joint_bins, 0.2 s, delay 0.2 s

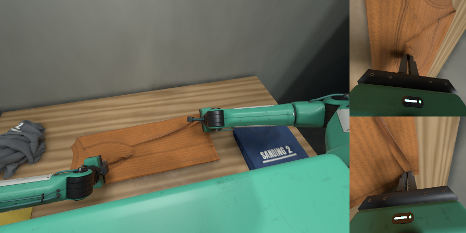R joints 57 53 -97 113 -158 60 -7, 546 -246 828, 54 0 -84, 84 0 54, 5. L joints 55 59 -111 131 2 -70 10, 404 248 833, 57 0 -82, 82 1 57, 6. Torso joints 729. Base. Head -12 54. Camera 126 -14 1510, 57 -12 -82, -20 -98 0

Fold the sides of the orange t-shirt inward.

131 128 124 128 129 127 130 12 128 127 128 128 128 128 128 42 128 128 128 128 128 128
